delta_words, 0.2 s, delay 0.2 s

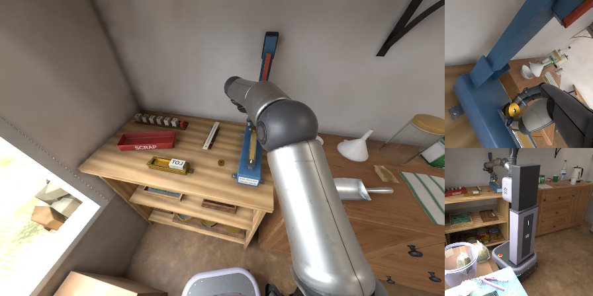R 136 385 486, 0 100 0, 100 0 2, 23, tips 12 21 104, 20 57 105, 5 56 105, -8 34 55. Base. Head -7 46. Camera 1283, 0 72 70, 100 0 0

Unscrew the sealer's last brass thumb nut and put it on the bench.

R right 0 ccw 43 close 17t501518495i499493498m500492497r500500496 B500500500 E500500
